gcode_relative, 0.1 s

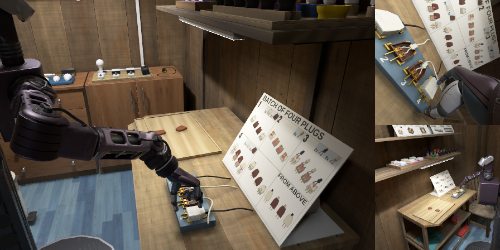R 345 -517 63, -16 -33 -93, 94 -33 -5, 36, tips 13 6 104, 13 73 106, 5 37 63, -8 34 55, -18 32 50. Base. Camera 19 -1019 587, 50 76 -42, 83 -56 -2

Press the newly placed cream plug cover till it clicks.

G91 G1 X5.0 Y-1.6 Z-1.1 A-2.9 B0.1 C-0.2 S36.6
